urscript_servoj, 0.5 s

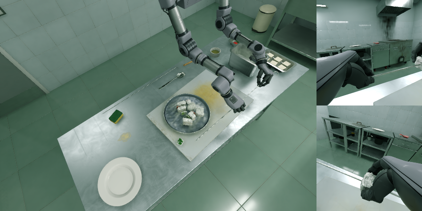R joints 19 -7 71 16 -53 1, 592 -134 154, -1 39 -92, 100 2 0, 41, tips 15 18 124, 23 74 126, 5 74 125, -13 68 122, -33 69 109. L joints 11 -5 74 48 -34 -23, 589 96 156, 28 -59 -76, -94 0 -34, 0, tips 15 -39 125, 21 -50 125, 5 -48 124, -12 -42 56, -28 -40 51. Torso joints 731. Base. Camera 811 -794 1061, -49 25 -83, 59 80 -11
servoj([0.3283, -0.1168, 1.2454, 0.2745, -0.9223, 0.0250]) # right
rq_move(145) # right
set_thumb([0.015, 0.018, 0.124]) # right
set_index([0.023, 0.074, 0.126]) # right
set_middle([0.005, 0.074, 0.125]) # right
set_ring([-0.013, 0.068, 0.122]) # right
set_little([-0.033, 0.069, 0.109]) # right
servoj([0.1987, -0.0840, 1.2968, 0.8405, -0.6010, -0.4020]) # left
rq_move(255) # left
set_thumb([0.015, -0.039, 0.125]) # left
set_index([0.021, -0.050, 0.125]) # left
set_middle([0.005, -0.048, 0.124]) # left
set_ring([-0.012, -0.042, 0.056]) # left
set_little([-0.028, -0.040, 0.051]) # left
set_torso([0.731])
set_base([0.000, 0.000, 0.0000])

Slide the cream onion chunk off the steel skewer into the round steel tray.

servoj([0.3309, -0.0532, 1.2477, 0.3476, -0.9331, 0.0033]) # right
rq_move(184) # right
set_thumb([0.016, 0.028, 0.123]) # right
set_index([0.022, 0.067, 0.124]) # right
set_middle([0.005, 0.070, 0.124]) # right
servoj([0.1972, -0.0337, 1.3051, 0.8983, -0.6151, -0.4085]) # left
set_thumb([0.016, -0.050, 0.121]) # left
set_index([0.021, -0.048, 0.124]) # left
set_middle([0.005, -0.047, 0.124]) # left
set_ring([-0.012, -0.043, 0.056]) # left
